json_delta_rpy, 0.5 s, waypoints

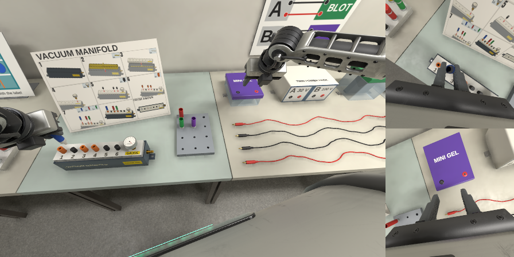R 498 -387 165, 43 -16 -89, -35 -94 0, 50. L 465 275 175, 51 9 -86, 16 -99 -1, 17. Base. Head -18 54. Camera 109 -22 537, 56 -18 -81, -31 -95 0

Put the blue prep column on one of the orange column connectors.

{"right": {"position": {"x": 0.0, "y": 0.2, "z": -0.1}}, "left": {"position": {"x": 2.2, "y": 30.2, "z": -10.0}, "rotation": {"roll": 0.0, "pitch": 0.1, "yaw": 2.4}, "grip": 0.13}, "base": {"forward": 0.1, "left": 0.0, "turn_left": 0.0}}
